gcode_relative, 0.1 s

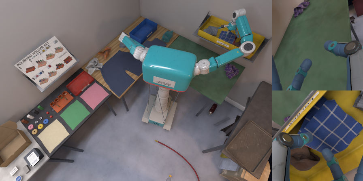R 486 -421 1303, 13 -6 -99, 93 -35 14, 25, tips 0 -19 123, 96 0 109, 0 19 123, -90 0 114. L 294 101 982, 5 -95 -32, -99 -10 13, 32, tips 0 23 123, 95 0 109, 0 -23 124, -95 0 110. Base. Camera -792 -85 2350, 40 22 -89, 35 -93 -8

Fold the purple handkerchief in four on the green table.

T1 G91 G1 X-3.9 Y1.5 Z0.2 A0.0 B0.3 C0.0 S36.2
T1 M100 (middle) 0.0 1.0 0.0
T2 G91 G1 X0.0 Y0.0 Z0.0 A0.0 B0.0 C0.0 S31.9
